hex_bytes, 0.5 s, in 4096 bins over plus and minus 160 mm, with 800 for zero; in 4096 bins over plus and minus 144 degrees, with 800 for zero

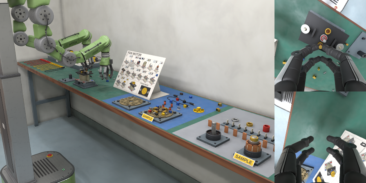R -229 533 2018, 0 100 0, 42 0 91, 33, tips 19 -25 146, 18 25 146, -18 25 147, -18 -25 147. L -397 508 2227, 0 100 -1, -91 0 42, 4, tips 19 10 146, 18 -10 146, -18 -4 145, -18 6 145. Base. Camera 641, 0 30 95, 100 2 0

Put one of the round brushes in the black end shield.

800800800800800800BBE8008008008008008008008008008008008007FE80484D800800800FFF800800800800800800800800800800800800800800800
